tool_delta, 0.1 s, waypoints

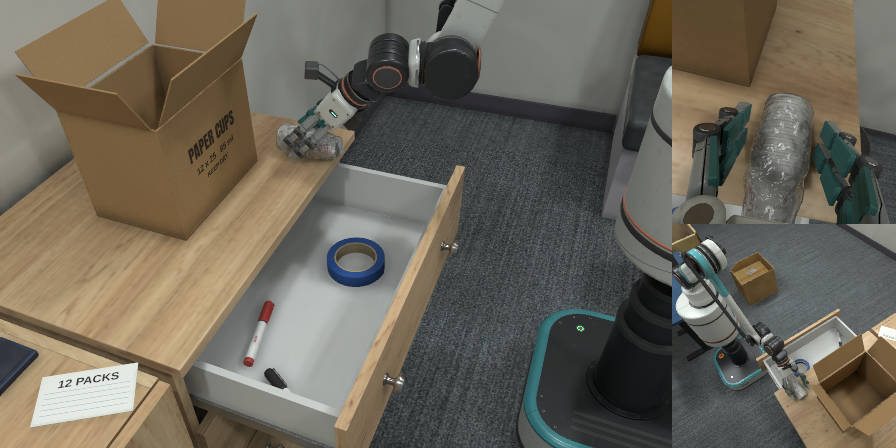R -95 640 1010, -64 72 27, 39 0 92, 78. Camera 1538, -3 65 76, 100 4 0

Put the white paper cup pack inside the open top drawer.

R501501500501499500476
